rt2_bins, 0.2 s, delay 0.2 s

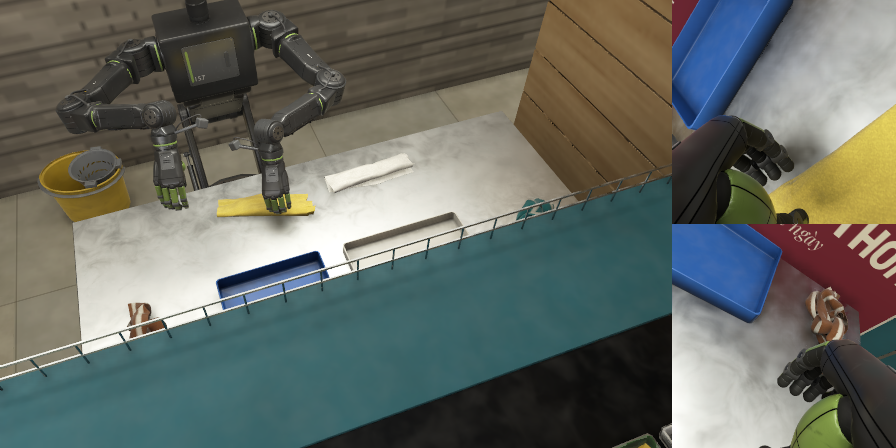R 577 -188 1039, -9 2 -100, 98 -20 -9, 57, tips 14 11 124, 21 83 125, 4 83 125, -13 83 122, -28 86 109. L 577 56 914, -16 15 -98, -92 34 20, 36, tips 15 -22 125, 21 -72 126, 4 -73 125, -13 -73 122, -28 -74 109. Base. Camera 1706 -130 2164, -61 20 -77, 34 94 -2

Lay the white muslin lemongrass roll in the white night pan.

0 128 129 128 128 128 128 102 128 128 128 128 128 128 128 128 128 128 128 128 128 128 128 123 150 135 121 117 125 143 129 129 128 128 127 127 129 127 128 128 127 127 128 127 127 128 128 128
